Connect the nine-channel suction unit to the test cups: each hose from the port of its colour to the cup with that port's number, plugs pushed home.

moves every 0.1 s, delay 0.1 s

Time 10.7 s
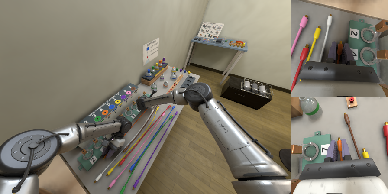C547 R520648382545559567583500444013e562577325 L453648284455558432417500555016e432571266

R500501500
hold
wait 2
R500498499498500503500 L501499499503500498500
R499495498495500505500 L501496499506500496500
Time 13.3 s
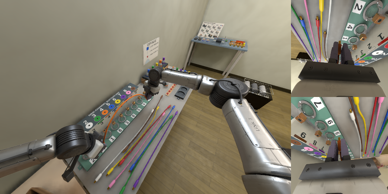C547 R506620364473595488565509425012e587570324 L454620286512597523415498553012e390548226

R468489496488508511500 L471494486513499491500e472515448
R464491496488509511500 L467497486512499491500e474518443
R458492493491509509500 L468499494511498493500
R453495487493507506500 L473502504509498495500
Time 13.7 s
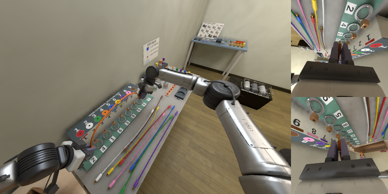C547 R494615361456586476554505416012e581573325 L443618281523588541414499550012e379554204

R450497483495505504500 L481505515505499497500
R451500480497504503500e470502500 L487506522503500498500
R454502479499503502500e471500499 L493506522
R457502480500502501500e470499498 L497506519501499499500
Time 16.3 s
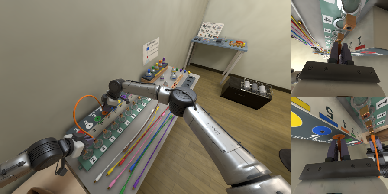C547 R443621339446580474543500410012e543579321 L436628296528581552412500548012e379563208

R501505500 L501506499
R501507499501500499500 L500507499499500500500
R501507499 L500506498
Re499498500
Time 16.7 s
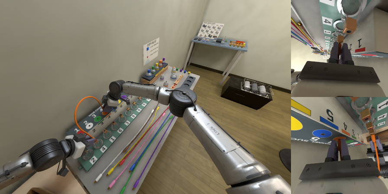C547 R443623339446581475543501410012e544580320 L436630296529581552413500548012e379565209

hold
hold
hold
R502507498 L501507498498500501500
R502510497500500498500 L501510497e502499505
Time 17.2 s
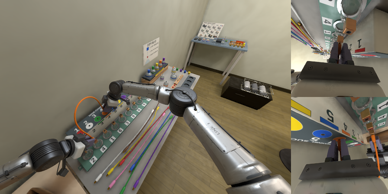C547 R443622339446581475543501410012e544579320 L436630296529580552412500548012e379565208

R503513497501500497500 L501512496497500501500
R503513496 L502511496497500501500
R503511496 L502510496
R502509497 L501508497
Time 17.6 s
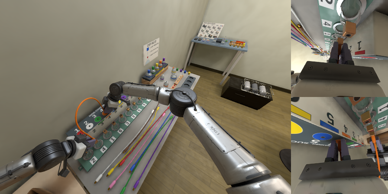C547 R443624338447581476543501410012e544580320 L436632295528581551413500548012e379565209

R501503498499499499500 L501502498499500500500
R500498500499499501500 L500496500501500499500
R500496500 L500495500
hold
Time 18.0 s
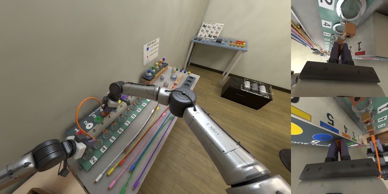C547 R443624339447581475543500410012e543580320 L436632296528581551412500548012e379565209

hold
R499500500499500501500 L500500501
R499504500499500501511 L500504501501500499511
R500503500 L500503501
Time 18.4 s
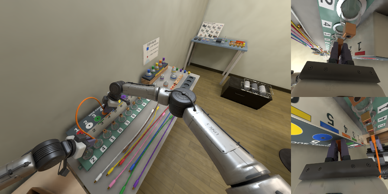C547 R443624339447581474544500410012e543580320 L436632296529581552413500548012e379565210

R500502500 L500501500
R500501500
hold
hold
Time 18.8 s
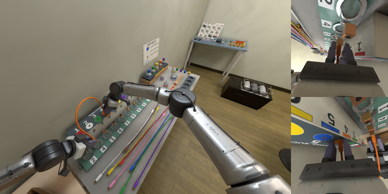C547 R443624339446580474544500410023e543581320 L436632296529580552412500548023e379565209

hold
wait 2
R506496502 L497495494
R515491506 L493490488
R526487512502499498500e522489506 L492489486498500501500
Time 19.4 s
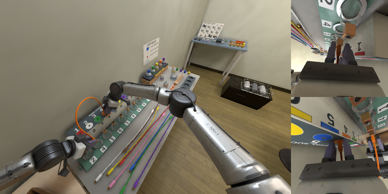C547 R444624339446580474544500410023e544581321 L435632295529580552412500548023e379565208

R535488516503498497500e527487507 L494490488497500502500
R542489520504498496500e531486507 L495491491496501503500
R547492520505498494500e533487506 L497493492495501503500
R548492518506498493500e533488505 L499494493494500504500
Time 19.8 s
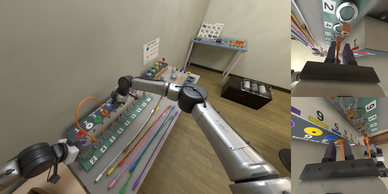C547 R458619346450583477545502411023e556576324 L432627290527583549413500549023e377562203

R547493515506497493500e533486502 L503495492493500505500
R542495504508496491500e530484501 L511497489490501507500
R537498492510495488500e528483499 L520499486487501508500
R531499483511495487500e523481498 L526499484485501509500
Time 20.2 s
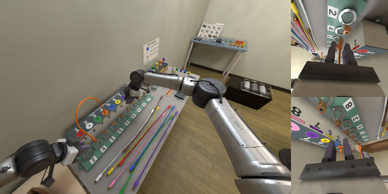C547 R477616352460590484549506413023e570570325 L434625286521590539413499549023e379557205

R527499479512495487500e520480497 L528500483485501510500
R526500478512494487500e515481497 L529501483485501510500
R526501478511494487504 L529500484485500510504
R524503482511495487500 L525501485484500510500e528483537
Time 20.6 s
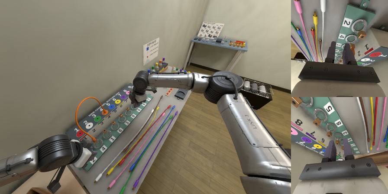C547 R490616344478598498558512419023e579562324 L446625279508598518414498551023e386549219

R521505487512495487500 L520503487484501510500
R518508493512494487500 L514505489485501509500
R515510498511494487500 L509507491485501509500
R512512504511495487500 L504508493485501509500
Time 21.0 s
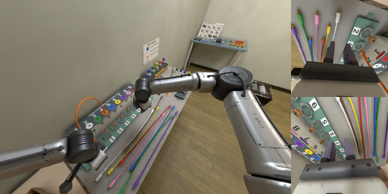C547 R499618338496599515566514427027e581557323 L455626274494600495414498552027e397544234

R510514508512495487500 L500509495486501510500
R510516509512495487500 L499510496486501509500
R510516509512494487500e484496500 L499510495485501509500
R510515509512494487500e484497500 L498510495485501509500
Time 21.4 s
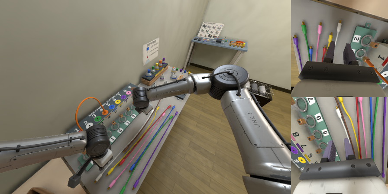C547 R504624341513594533574513434027e576556324 L456630271481595474415498553027e405546244

R509514509512495487500 L498509496486501510500
R509515509512495487500 L498509496486501510500
R509515509512495487500 L499509496486501510500e521510518
R509515509512494487500 L499508496486500509500e522510517
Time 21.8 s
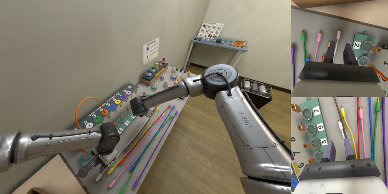C547 R508630345526582550581509443027e569555324 L455634269468583454416498555027e413550252

R509514509512494488500e486511501 L499508496486500509500
R508512508510495489500e492517502 L499508496487501508500
R507510506509496490500e494517502 L499507497489501507500
R505508505507497493500e494510501 L499504498493501505500
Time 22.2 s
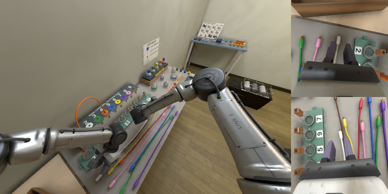C547 R512636349535567566587503451027e564560324 L455637267458567439417499556027e422555259

R502505503504499496500e495503500 L499502499496500503500
R501502502502500498500 L500502499497500502500
hold
L500500500
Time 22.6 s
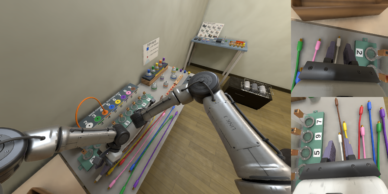C547 R513639350538559571588500453027e562563324 L454639267455559433417500556027e425558261

hold
hold
hold
R503504506500499500493 L496505495500500500493
R505508512e508510502 L492511490500501500500
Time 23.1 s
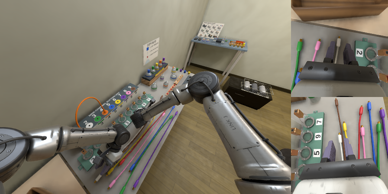C547 R513639350538559571588500453027e561563324 L454639267454559433417500556027e425558261

R506511515500500499500e509516502 L490515488
R506513515e507515501 L491516489
R505512511e506513501 L493516491
R503508507500499500500e504508501 L495511495
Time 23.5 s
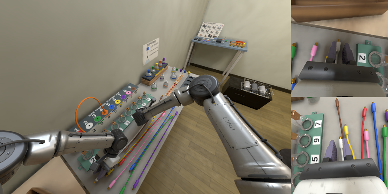C547 R516642356538559571589500453020e564567325 L451644262454559434418500557020e422561260

R498505506501496500500e502504500 L498507499
R494504505500493500500e501504500
R493501503500493500500e505505500 Le498501499
R494498504500495500500e505506501 L500501499
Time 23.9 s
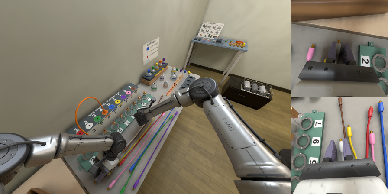C547 R515645359534559573591499458020e566570325 L450647261454559434418500557020e421563260

R497502503500497500500e502507501
R499505500e500504500
R500506499
R500505500
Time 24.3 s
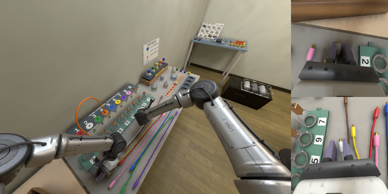C547 R513647360530559575593499463020e567573325 L450648261454559433418500557020e421564260

hold
hold
R501501500500500500480 L500501500500500500480
hold
